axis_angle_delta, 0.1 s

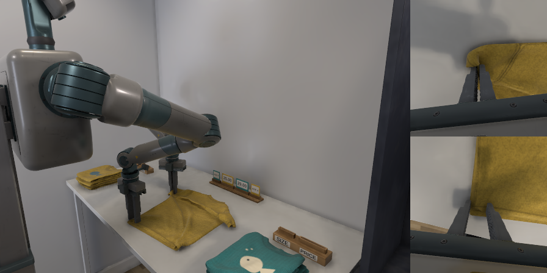R 314 79 19, 0 0 -100, 15 -99 0, 35. L 580 178 20, 0 0 -100, 50 -87 0, 6. Base. Camera -114 -859 582, 64 73 -22, 75 -66 -2

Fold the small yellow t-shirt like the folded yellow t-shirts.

right position: 0.0 0.0 -0.3
left position: 0.0 0.0 0.0; rotation: 1.00 0.07 0.00 0.1; gripper: 0.7
base: 0.0 0.0 0.0
